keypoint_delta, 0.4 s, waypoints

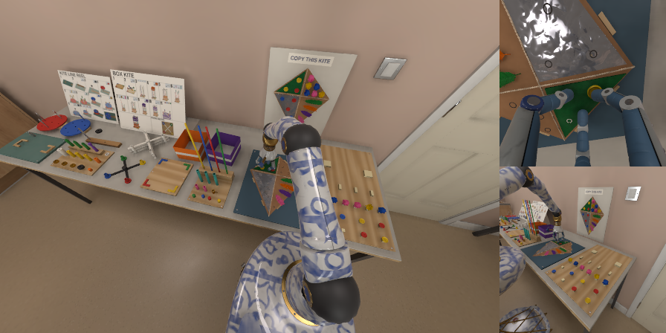R 95 746 566, -1 100 0, -56 0 83, 32, tips 0 -24 146, 20 12 146, -21 12 146. Base. Camera 1520, 0 80 60, 100 0 0

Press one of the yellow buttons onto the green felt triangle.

R503493498503501497498501504t500497500i504502501m498501500 B500500500
